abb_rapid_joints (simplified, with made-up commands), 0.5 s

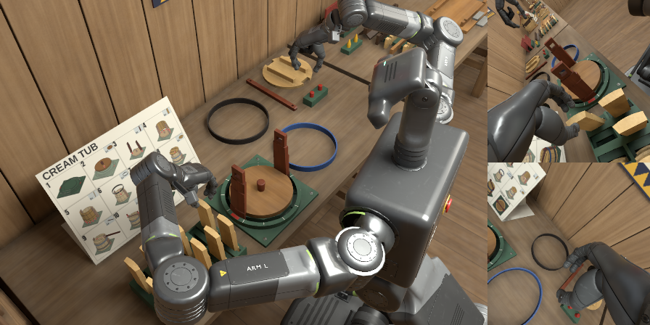R joints 103 81 -69 122 88 -83 33, 401 -330 302, 0 0 -100, 99 16 0, 40, tips 15 20 124, 24 74 126, 6 74 125, -10 40 66, -22 39 59. L joints 106 50 -102 95 133 -67 -64, 446 156 188, -1 -3 -100, 18 98 -4, 27, tips 15 -26 124, 24 -68 125, 7 -68 125, -10 -40 66, -21 -39 60. Torso joints 270. Base. Camera -66 707 1146, 38 -55 -74, -85 -53 -4
T_ROB_R: MoveAbsJ [103.0,81.0,-69.2,122.3,87.6,-83.4,32.9], v10, fine, tool0;
T_ROB_R: g_MoveTo 39.6;
T_ROB_R: Set_thumb [14.8,19.6,124.2];
T_ROB_R: Set_index [23.8,74.4,125.5];
T_ROB_R: Set_middle [6.3,74.0,125.0];
T_ROB_R: Set_ring [-10.0,40.1,66.1];
T_ROB_R: Set_little [-21.6,39.0,59.3];
T_ROB_L: MoveAbsJ [106.0,49.7,-102.4,94.9,132.7,-66.7,-64.5], v10, fine, tool0;
T_ROB_L: g_MoveTo 27.3;
T_ROB_L: Set_thumb [15.1,-25.9,123.7];
T_ROB_L: Set_index [23.8,-68.1,125.1];
T_ROB_L: Set_middle [6.7,-68.3,125.0];
T_ROB_L: Set_ring [-9.6,-39.8,65.8];
T_ROB_L: Set_little [-21.3,-38.8,59.6];
Set_torso [270.2];
Set_base [0.0,0.0,0.0];

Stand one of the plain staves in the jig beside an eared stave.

T_ROB_R: Set_thumb [14.8,19.0,124.2];
T_ROB_R: Set_ring [-10.1,40.0,66.2];
T_ROB_R: Set_little [-21.1,39.0,59.0];
T_ROB_L: MoveAbsJ [103.0,49.4,-102.8,95.0,130.5,-64.8,-65.8], v60, fine, tool0;
T_ROB_L: g_MoveTo 19.0;
T_ROB_L: Set_thumb [15.6,-33.4,122.2];
T_ROB_L: Set_index [23.4,-63.5,124.2];
T_ROB_L: Set_middle [6.2,-63.7,124.1];
T_ROB_L: Set_ring [-9.6,-40.3,64.9];
T_ROB_L: Set_little [-20.9,-38.9,59.0];
Set_base [-0.2,-0.1,0.0];
